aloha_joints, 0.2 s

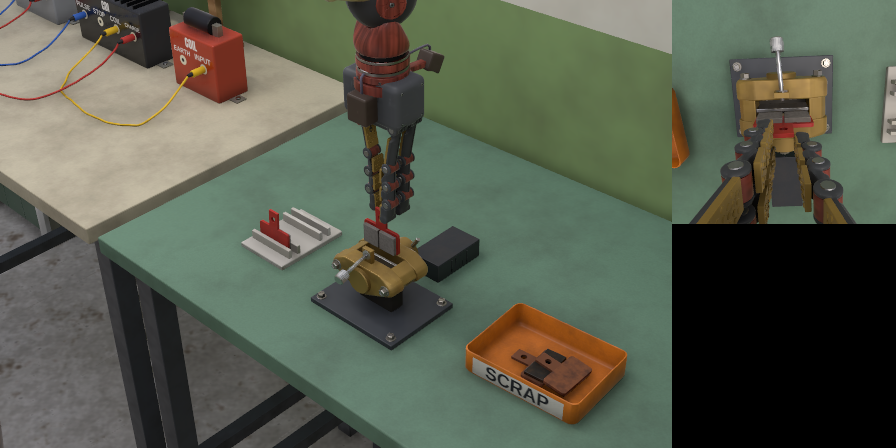R joints 9 31 22 70 0 56 150, 718 -105 1011, 0 0 -100, -35 94 0, 17. Torso joints 264. Camera 230 -1146 1752, 31 77 -56, 92 -40 -4
[0.154, 0.550, 0.381, 1.222, 0.004, 0.981, 2.625, 0.13, 0.264]

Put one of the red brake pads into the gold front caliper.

[0.153, 0.559, 0.382, 1.217, 0.004, 0.976, 2.625, 0.00, 0.264]
